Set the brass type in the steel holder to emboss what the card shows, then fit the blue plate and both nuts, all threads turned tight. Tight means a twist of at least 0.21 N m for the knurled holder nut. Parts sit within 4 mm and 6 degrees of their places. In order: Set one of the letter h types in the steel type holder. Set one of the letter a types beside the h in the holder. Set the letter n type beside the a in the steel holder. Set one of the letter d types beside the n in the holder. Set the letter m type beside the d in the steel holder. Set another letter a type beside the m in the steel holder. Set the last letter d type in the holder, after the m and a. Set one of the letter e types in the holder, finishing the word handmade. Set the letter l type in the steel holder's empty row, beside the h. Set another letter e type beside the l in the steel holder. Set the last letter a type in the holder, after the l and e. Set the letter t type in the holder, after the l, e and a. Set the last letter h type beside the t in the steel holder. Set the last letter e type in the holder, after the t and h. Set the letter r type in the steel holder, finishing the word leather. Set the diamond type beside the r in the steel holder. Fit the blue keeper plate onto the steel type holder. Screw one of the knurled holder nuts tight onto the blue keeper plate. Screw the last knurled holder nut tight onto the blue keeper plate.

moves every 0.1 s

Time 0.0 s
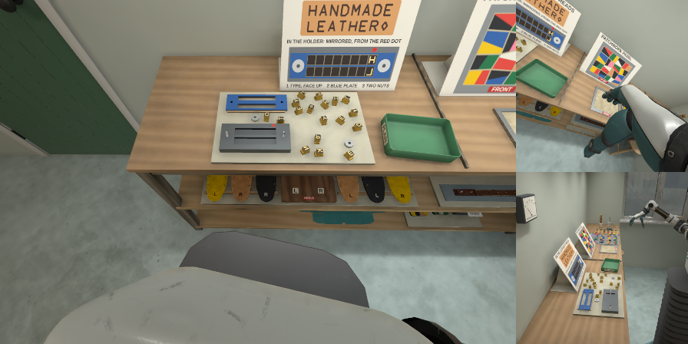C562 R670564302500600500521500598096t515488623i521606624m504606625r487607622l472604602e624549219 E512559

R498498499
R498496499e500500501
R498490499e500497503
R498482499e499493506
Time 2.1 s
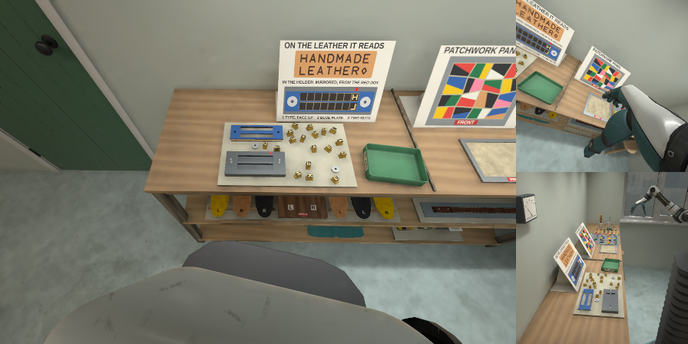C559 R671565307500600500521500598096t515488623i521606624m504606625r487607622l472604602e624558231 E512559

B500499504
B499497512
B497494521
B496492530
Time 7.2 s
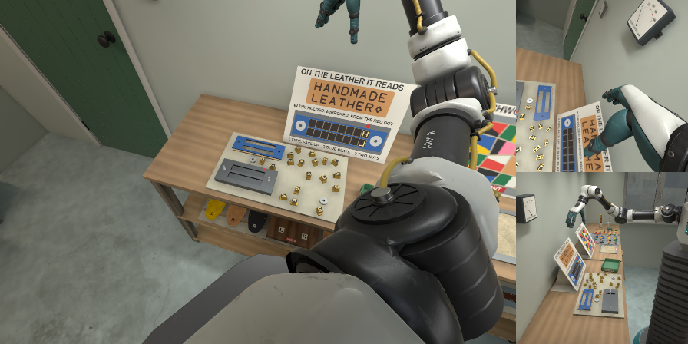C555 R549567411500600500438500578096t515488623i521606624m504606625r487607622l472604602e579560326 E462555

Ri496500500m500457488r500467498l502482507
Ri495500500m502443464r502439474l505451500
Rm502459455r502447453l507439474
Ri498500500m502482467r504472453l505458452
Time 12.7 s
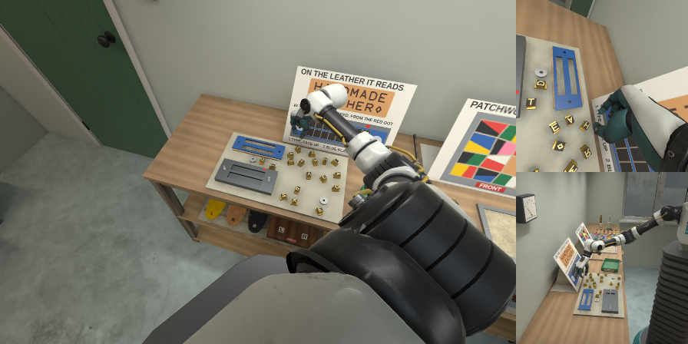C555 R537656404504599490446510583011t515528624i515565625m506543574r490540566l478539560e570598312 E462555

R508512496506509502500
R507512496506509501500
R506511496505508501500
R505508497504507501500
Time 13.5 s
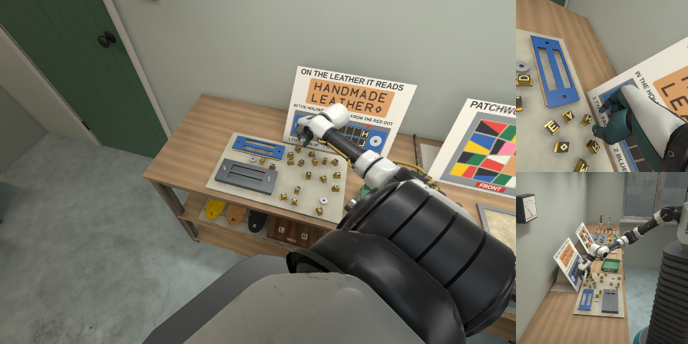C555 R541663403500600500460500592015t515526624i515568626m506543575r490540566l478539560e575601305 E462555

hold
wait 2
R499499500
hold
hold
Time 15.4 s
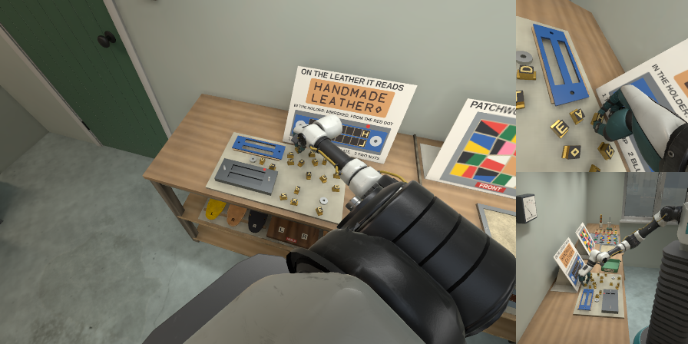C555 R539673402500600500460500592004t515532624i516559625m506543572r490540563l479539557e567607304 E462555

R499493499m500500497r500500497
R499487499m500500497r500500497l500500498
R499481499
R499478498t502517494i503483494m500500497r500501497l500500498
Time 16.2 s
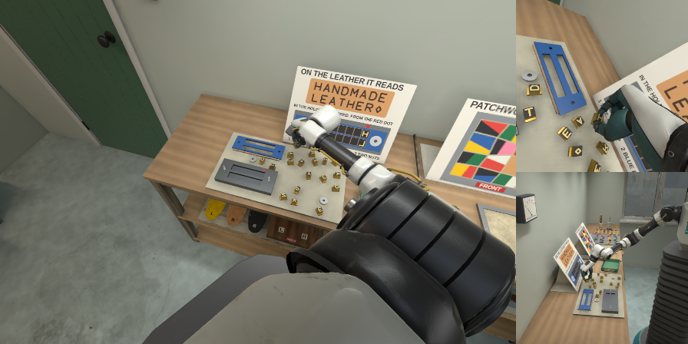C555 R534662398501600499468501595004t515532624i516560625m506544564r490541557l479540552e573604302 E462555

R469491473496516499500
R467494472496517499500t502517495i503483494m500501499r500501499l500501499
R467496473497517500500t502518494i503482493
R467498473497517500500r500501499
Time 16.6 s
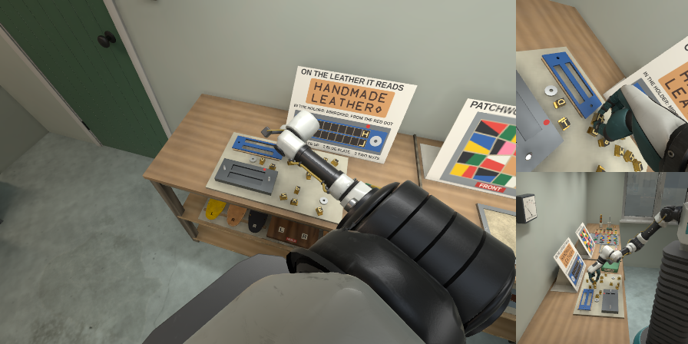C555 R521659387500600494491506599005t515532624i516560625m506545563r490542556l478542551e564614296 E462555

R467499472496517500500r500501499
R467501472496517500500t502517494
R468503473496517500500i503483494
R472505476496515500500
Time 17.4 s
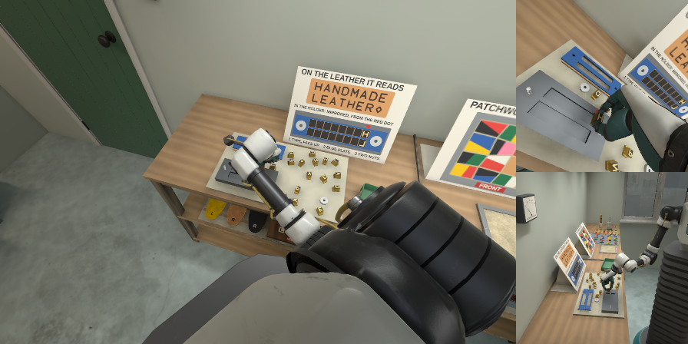C555 R502663370496599487528514595005t515533624i516560625m506545563r490543556l478542551e535627283 E462555

hold
Rt502514496
Rt502513496i502486495
R499500499501502500500t502512497i502488496
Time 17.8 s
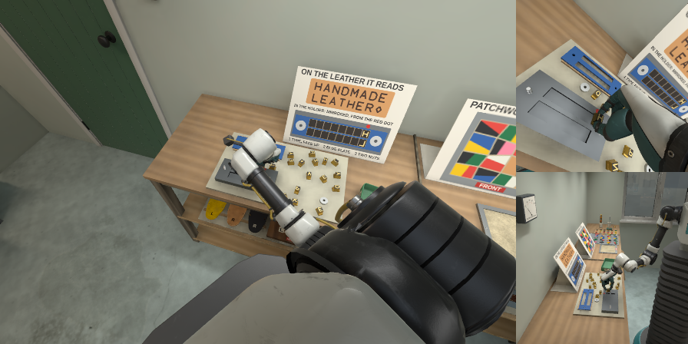C555 R501663369496599487528514595005t515532624i516560625m506545563r490543556l478542551e535627283 E462555

R500504499503504499500t501511497i502489496
R500508498503504499500t501510497
R500509499i501490497
R500508499501501500500t501511497i501489497
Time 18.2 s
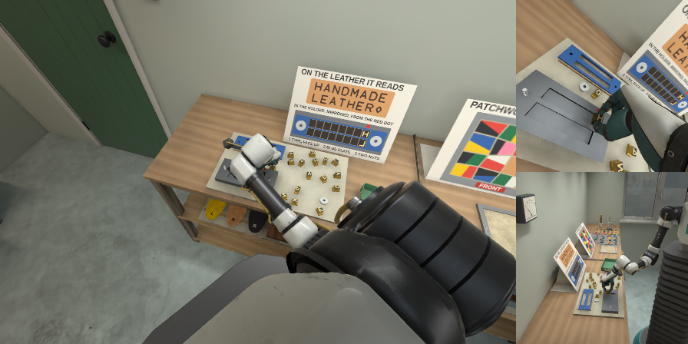C555 R502666370496599490533511594006t515532624i516560625m506545563r490543556l478542551e534627281 E462555

R501506499t501513496i502487496
R500503500
R500500502t501511497i502489496
R500500501503500499500t501509497i501490496
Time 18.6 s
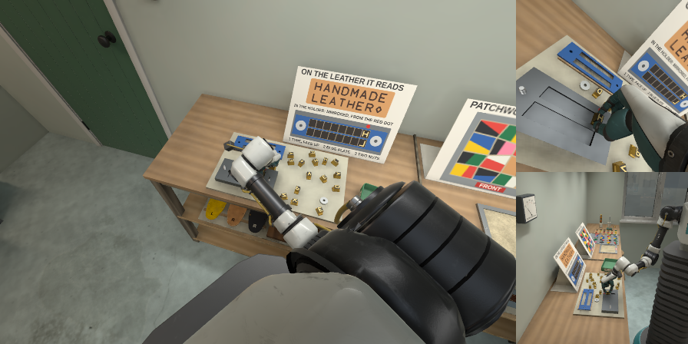C555 R502669370496599490533510594005t515532624i516560626m506545563r490543556l478542551e534627281 E462555

R500501498507500498500i501491497
R499502496509500497500t502511497i502491497
R500502496509500497500t502517495i502486495
R500502496507500498500t502519494i503483494
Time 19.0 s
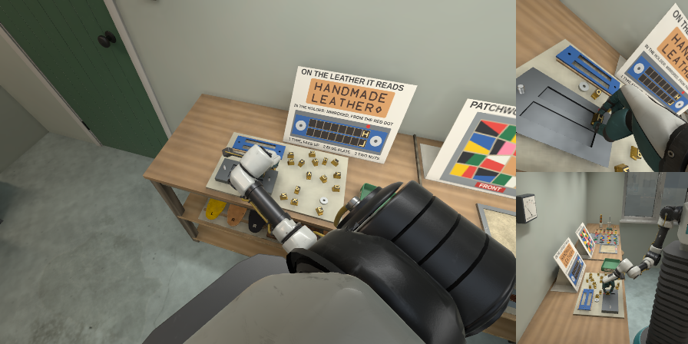C555 R502670370499600499533501594006t515531624i516559625m506545563r490543556l478542551e533629276 E462555

R501501497t502519494i503482493
hold
Rt502517494i503483493
Rt502516495i503484494
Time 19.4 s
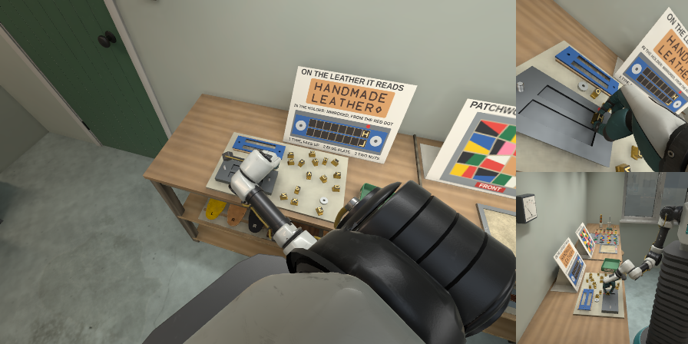C555 R503670369500600504533496594005t515532624i516560625m506545563r490543556l478542551e534629274 E462555

Rt502515495i503485494
hold
Rt501512497i501488496
Rt500504499i500496499
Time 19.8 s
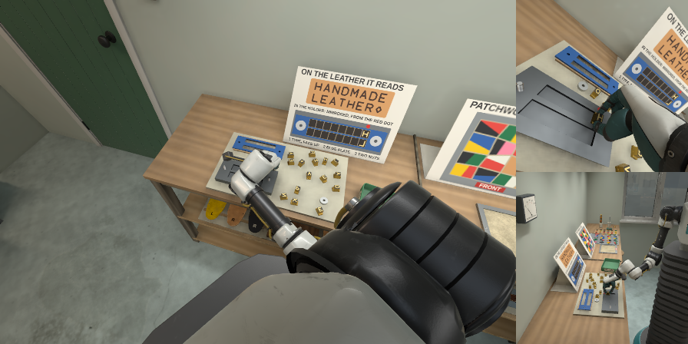C555 R503670369500600504533496594005t516532624i517560625m506545563r490543556l478542551e534629274 E462555

R499498499t500499500i500501500
R499497499t500497500i500503500
R499495499t500496500
R499489500i500502500
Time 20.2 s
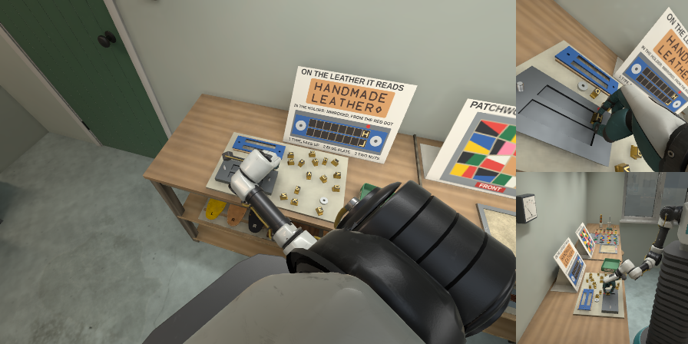C555 R503670369500600504533496594010t515529624i516563625m506545563r490543556l478542551e534629274 E462555

R500484500500501500500t500497500i500504500m500499503r500499502l500499502
R506481499500504500500i499504500m500498505r500499503l500499503
R514483499500508500500t500498500m500500506r500498507l501498506
R522489499499512500500m500500506l500499504
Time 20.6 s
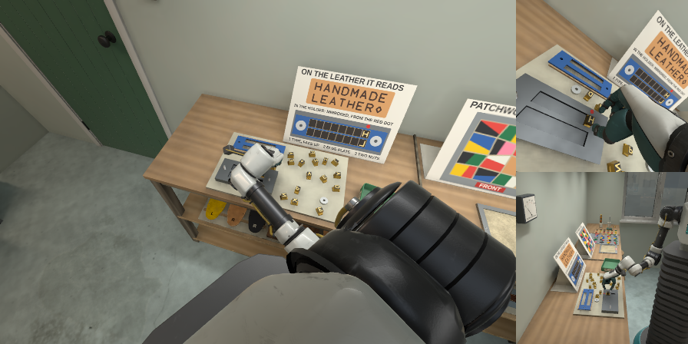C555 R505663369500600504539496592014t515527624i516567625m506543567r490541560l478540554e536629275 E462555

R528494499499516500500m500500502r500500503l500500503
R533496499499519500500m500500502r500500502l500500502
R534496499500520500500m500500502r500500502
R534497499500520499500r500500502
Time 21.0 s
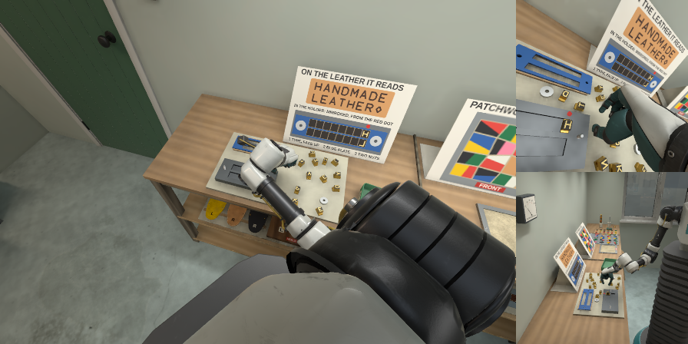C555 R518662369500600503560498580015t515526624i515568625m506544571r490540564l478540558e543627279 E462555

R534497498499520499500m500500502r500500502l501500501
R534497499499520500500m500500502
R534497499499520500500m500500502
R534498499499519500500l500499501
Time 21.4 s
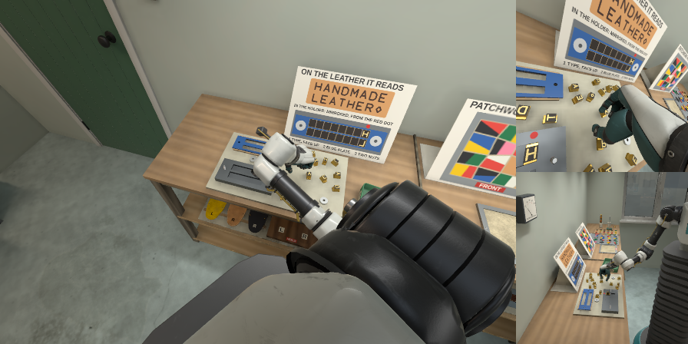C555 R532661369501600502580498560015t515526624i515568625m507543573r490540566l479540559e552624283 E462555

R535499499499520500500
R535499499500520500500
R535499499500520500500
R534499498499520500500
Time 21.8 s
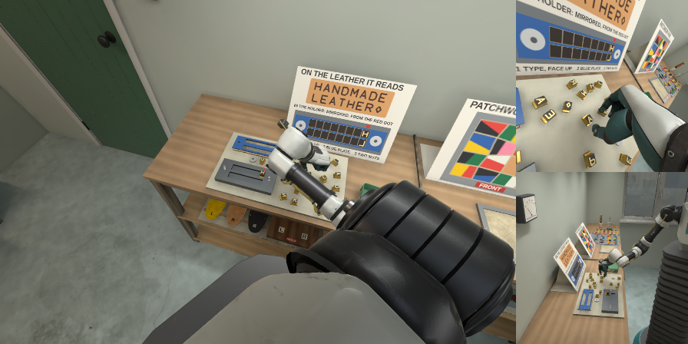C555 R547662368501600501594499535015t515526624i515568625m507543574r490540566l478539560e563618288 E462555

R534499499499520500500
R534500499499520500500
R534500499499519500500
R532501499500518500500
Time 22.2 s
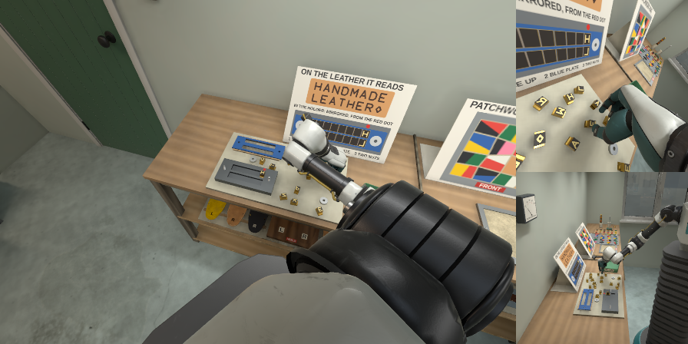C555 R561662368500600500600500507015t515526624i515568625m507543574r490540566l478539560e572610294 E462555

R529502499500517500500
R524505499500514500500
R518506499500510500500
R509504499500506500500
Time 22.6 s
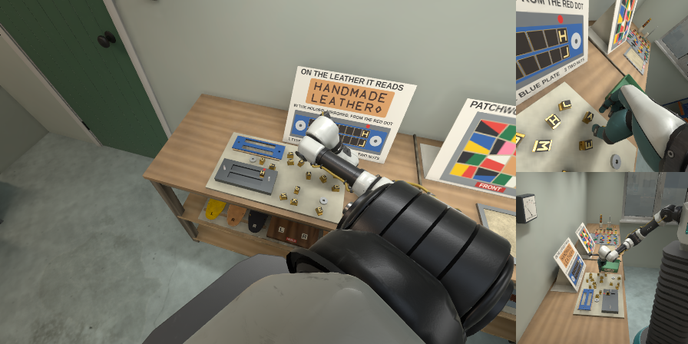C555 R571665368500600500599500487015t515526624i515568625m507543574r490540566l478539560e577605296 E462555

hold
hold
hold
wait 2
R499499500
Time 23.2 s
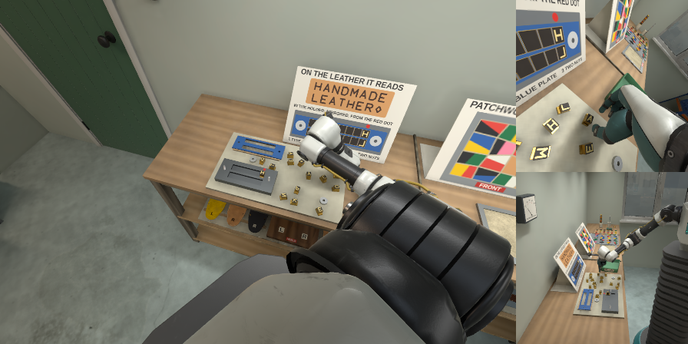C555 R572665368500600500599500485015t515526624i515568625m507543574r490540566l478539560e577605297 E462555

hold
hold
hold
R499495499
R498492499500499500500
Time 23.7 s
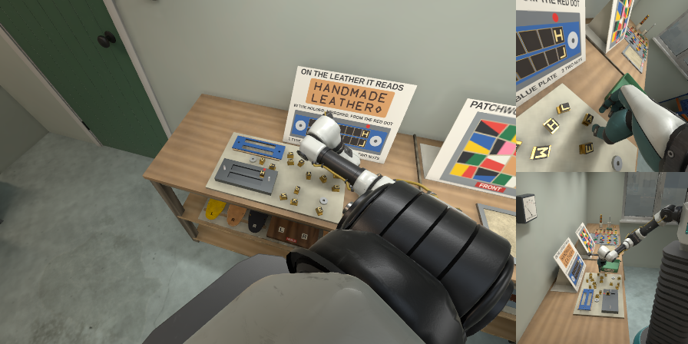C555 R572664368500600500599500485015t515526624i515568625m507543574r490540566l478539560e577605297 E462555

R498496499
R499503499
hold
hold
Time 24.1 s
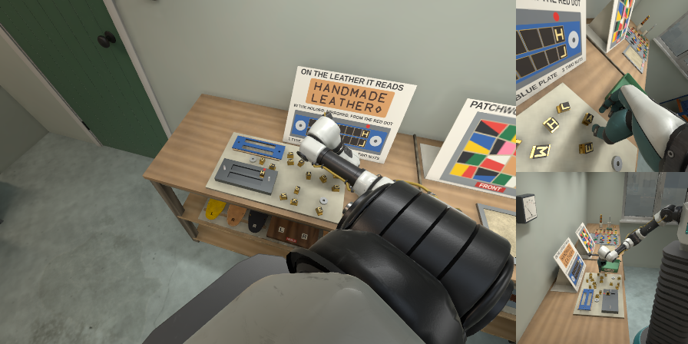C555 R572665368500600500599500486015t515526624i515568625m507543574r490540566l478539560e577605297 E462555

hold
R500504503500499500500
R501510505
R501514505
R500514503t500504500i500495500
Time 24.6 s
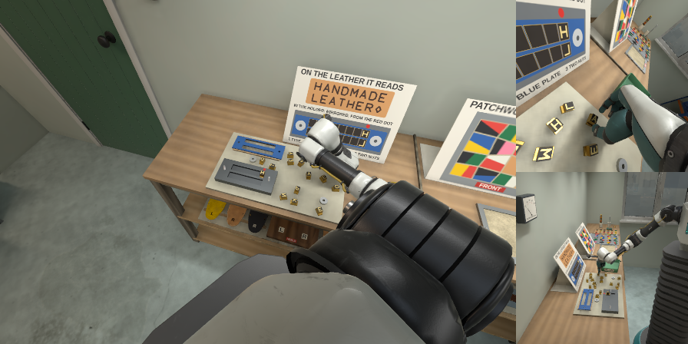C555 R573668369500600500599500487015t515526624i515568625m507543574r490540566l478539560e574607297 E462555

R500511501
R500508500t500504500i500495500
R499504500t500503500i500496500
R499502499t500503500
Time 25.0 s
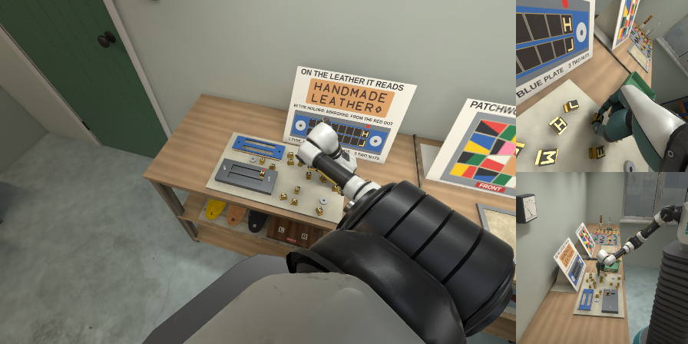C555 R573673370500600500599500487008t515530624i515563626m507543574r490540566l478539560e571610296 E462555

Rt500499500
Rt500506498i501491497m500500499r500500499l500501499
R499498499t501514496i503485495m500500497r500500497l501500497
R499496500t501519494i503481493l501501497
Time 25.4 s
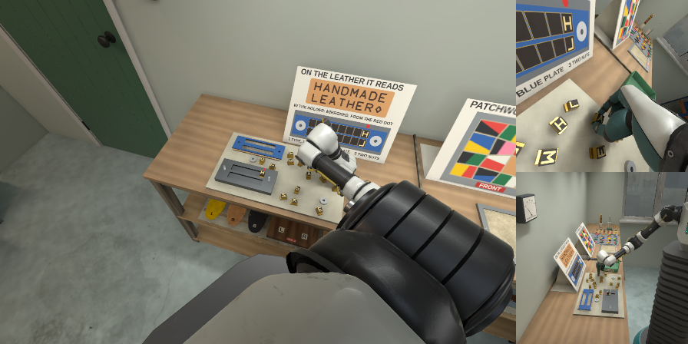C555 R573674370500600500599500487005t515531624i516560625m507544573r490540565l479539558e570610296 E462555

R499492500m500500497r500500497
R499487500t502519494i503482493m500500497r500500497l501500498
R499483499m500500497l500500498
R498479499500499500500m500500497r500500497l500500498
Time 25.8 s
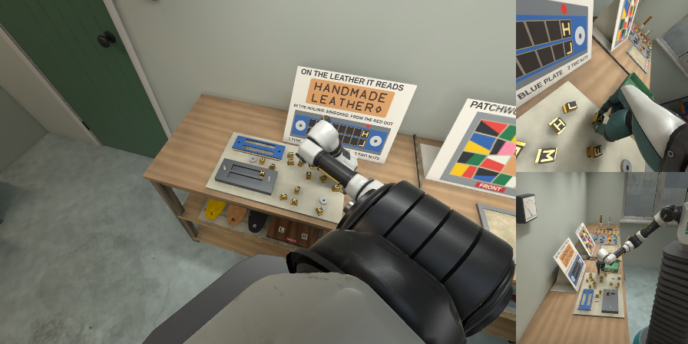C555 R573670370500600500599500487004t515532624i516559625m507544569r490540561l479540555e573608297 E462555

R493477500500496500500t502517495i503483494m500500497l500500498
R486478500499493501500t502516495i503484494m500500497r500501497l500501498
R477483500499489501500t502515495i503485495m500500497l500501498
R471487500500485501500t502513496i502487495m500500497r500501498l500501498
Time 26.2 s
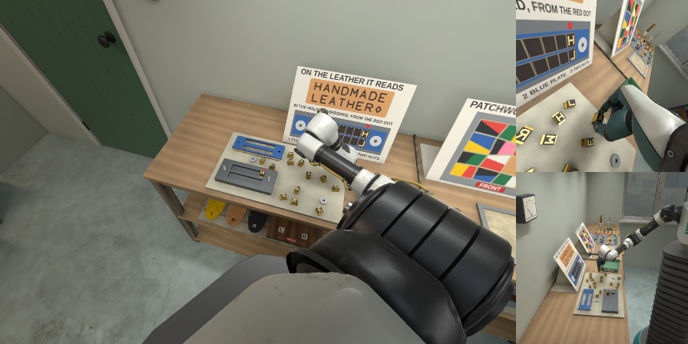C555 R568662370499600500600501496005t515532624i517560625m507544565r490541558l479541553e576606297 E462555

R467492500500483502500t501512497i501488496m500501498
R465495500500482502500t502511497r499501499l500501499
R465497500500481502500i501489496
R464498500500481502500t502511497r500501499
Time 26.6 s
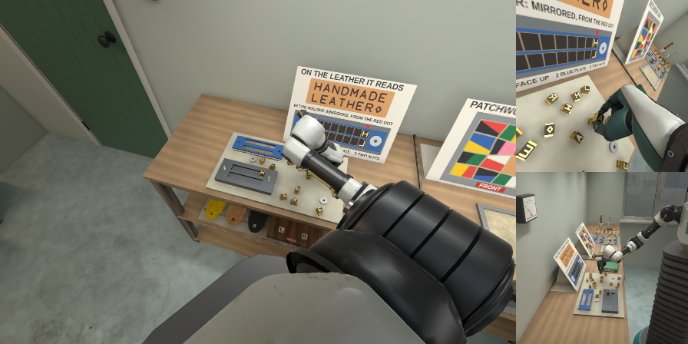C555 R554660370497600499598503522006t516532624i516560625m507545563r490542557l478542551e570612294 E462555

R465497501500482502500t501510497i502490497r500501499
R465498501499482502500t501511497
R465498500499481502500t501512496i502489496
R464498500499481501500
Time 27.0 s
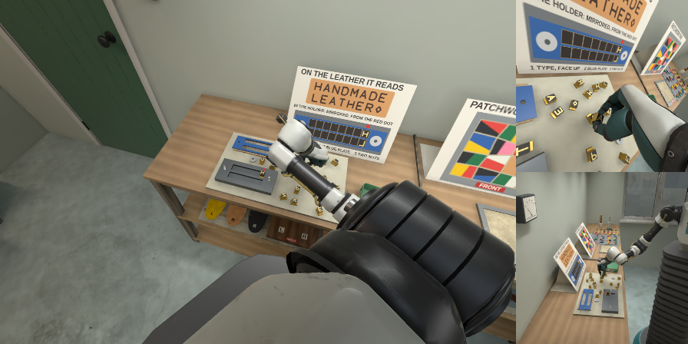C555 R540659370495600496588506546005t516532624i516560625m507545563r490543556l478542551e561618290 E462555

R465498500500482501500
R464499501500482502500t501514495i502486495
R465500500499482502500t501518494i503482494
R465500500499482502500i503481493
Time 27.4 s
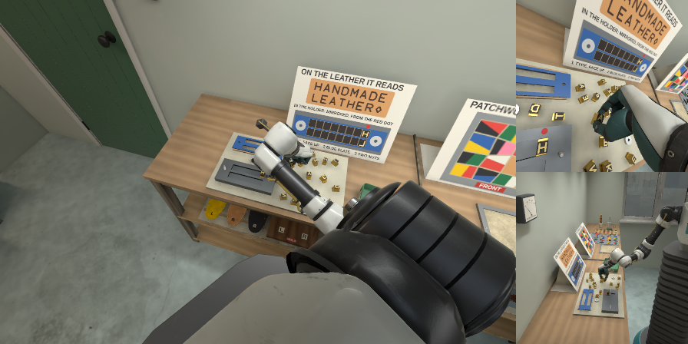C555 R526659371494600494573509567005t516532624i516560625m507545563r490543556l478542551e551623288 E462555

R465500501499482501500t502518494
R465500501499482501500t502517494i503482493
R465500500499482501500t502516495i503484494
R465500500499482502500t501515495
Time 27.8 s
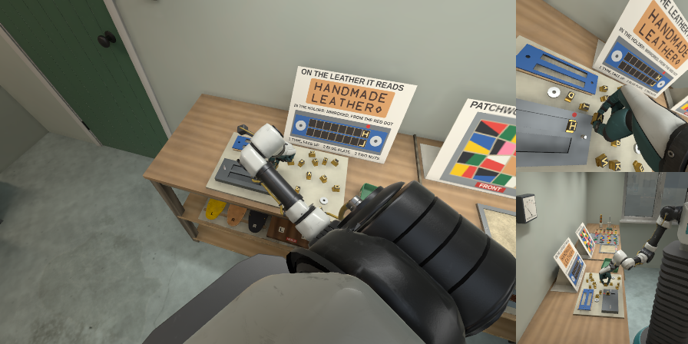C555 R512660371495599490553511584005t516532624i517560626m507545563r490543556l478542551e540626286 E462555

R467501500499483501500i501485494
R470503500499484501500t501514496i501485495
R476506500499487501500t502514496
R482507500499490501500
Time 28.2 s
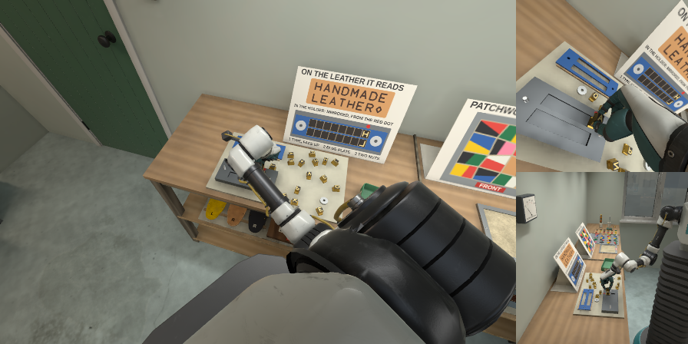C555 R500662371496599487533513593005t516532624i516560626m507545563r490543556l478542551e532627285 E462555

R490504500i503486495
Rt501512497i502488496
Rt501510497i502489496
R500498498i501490496
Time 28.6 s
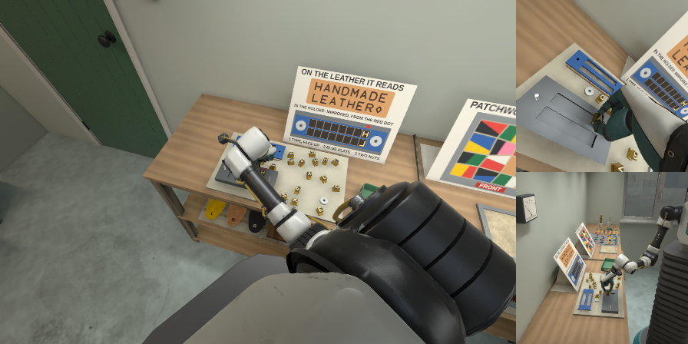C555 R498663371496599487529514595005t516532624i516560626m507545563r490543556l478542551e530627284 E462555

Rt501509497i501491497
R499500498t501511497i501490497
R500504498502501499500t501515495i502485495
R500508498503502498500t502517494i503482493
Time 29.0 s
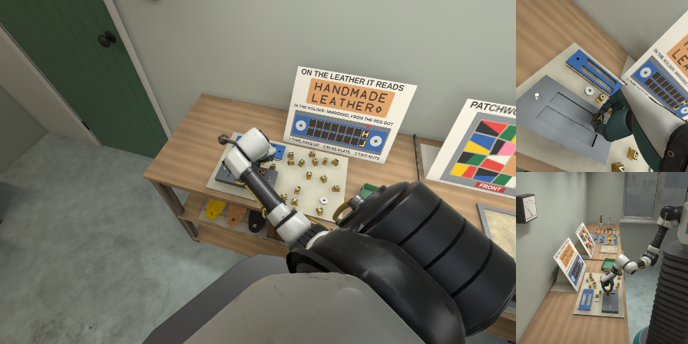C555 R497664371496599487529514595005t516532624i515560625m507545563r490543556l478542551e530627284 E462555

R501509498i503482494
R501507499i503483494
R501505499t501516495
R500503500
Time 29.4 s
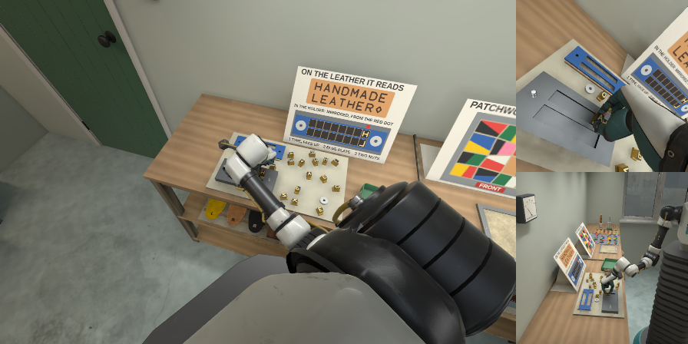C555 R498668371497599489531511594005t516533624i516560626m507545563r490543556l478542551e530627282 E462555

R500501501t501514496i502485495
R500500501502500499500t501512496i502486495
R500500499507500498500t501511497i502487496
R499502496510500497500t501511497i502489496
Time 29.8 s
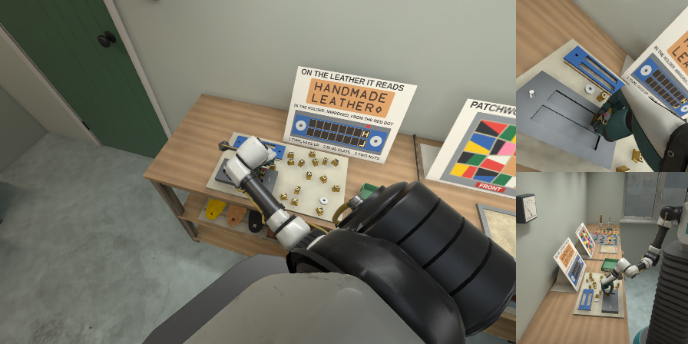C555 R498669371499600493531507595005t516532624i516559625m507545563r490543556l478542551e530628281 E462555

R499503496509500497500t501511497
R499502497506500498500
R500501498t501512497
Rt502515496i502487496
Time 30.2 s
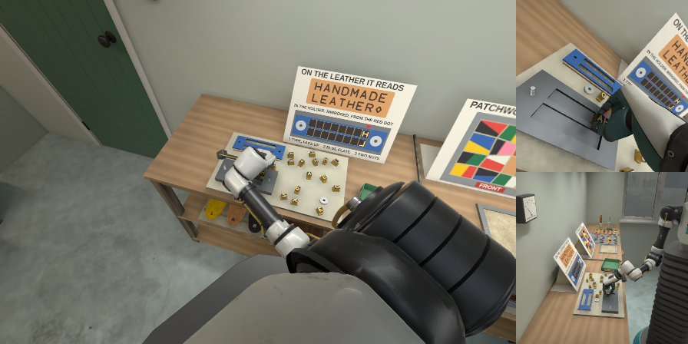C555 R498670371502600502531498595006t516532624i516560625m507545563r490543556l478542551e529629276 E462555

Rt501516495i502485495
R500499499t501515495
Rt501513496i502486496
Rt500508498i501492498m500500499r500501499
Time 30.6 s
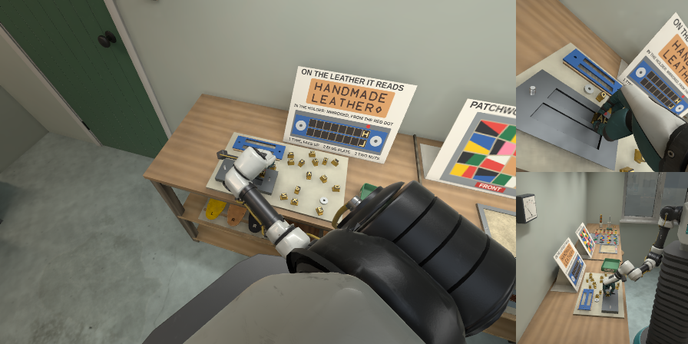C555 R499670371501600502531498595005t516532624i516560626m507545563r490543556l478542551e530629276 E462555

Rt500506498i501493498r500501500
Rt500502499i500498499m500501500r499500500
R499498499t500499500i500501500m500500501r500499500
R499497499t500498500i499503500
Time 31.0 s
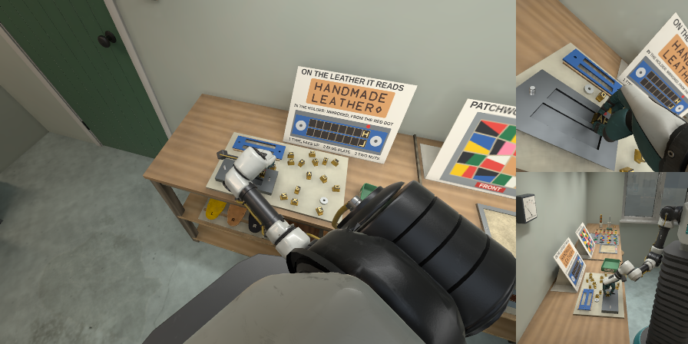C555 R499670370502600502531498595007t516531624i515561626m507545563r490543556l478542551e529629276 E462555

R499495499t500497500i499504500
R499489499
R500483499501501500500t500496500i500505500m500500502r500499502l500499501
R502481497501504501500t500498500r500497503l500498504
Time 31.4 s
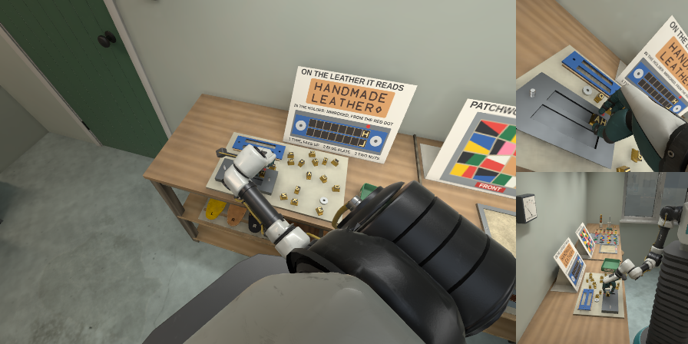C555 R498668370501600502531498595012t516528624i515565626m507545563r490542556l478542551e529629276 E462555

R505483493500507501500t500498500m499499507r500499506l501497504
R508489489500512502500m499499504r500499504l501499505
R510494486501515502500r500500503
R511496484501517502500m500499504r500500502l500501503
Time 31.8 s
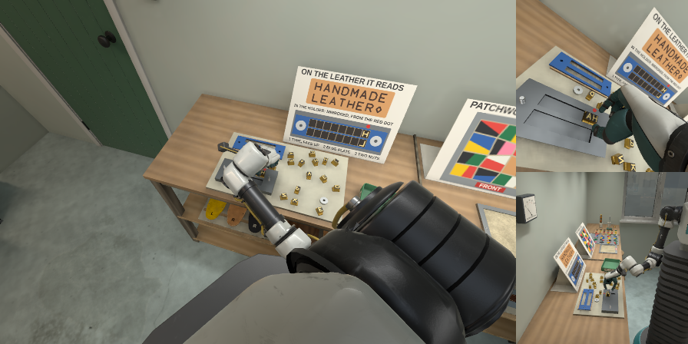C555 R502662367499600503546497589015t515526624i515568626m506544569r490540562l479539557e530629274 E462555

R511497483501518503500r500500502l500500502
R512497484502519503500r500500502
R512498484502518502500m500501502r500500502
R512498484501518502500r500500502l501500501
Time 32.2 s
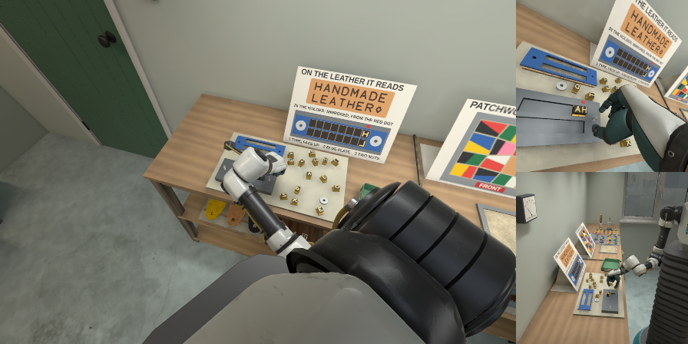C555 R507661360496600506567498574015t515526624i515568626m506543573r490540564l478539559e531629270 E462555

R512498484501518502500
R512499483502519502500
R512499483502519502500m500500501
R511499484502518502500
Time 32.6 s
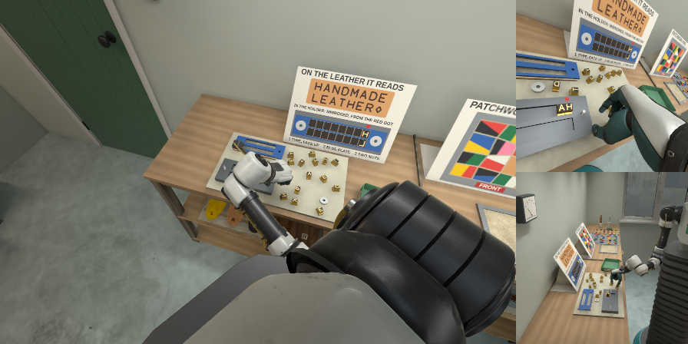C555 R512661354495599510584499554015t515526624i515568626m506543574r490540566l479539560e531630266 E462555

R512500484502518501500
R512501483503518501500
R511501484503518501500
R510503484502517501500
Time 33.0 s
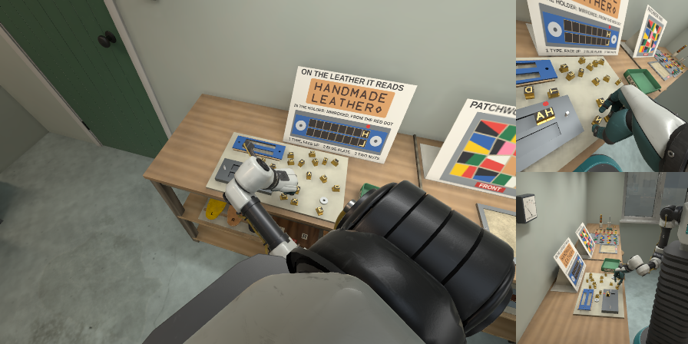C555 R517662348496599515595499531015t515526624i515568626m506543574r490540566l479539560e532630263 E462555

R509505486502516501500
R508507489502513501500
R506508492501510500500
R503505495
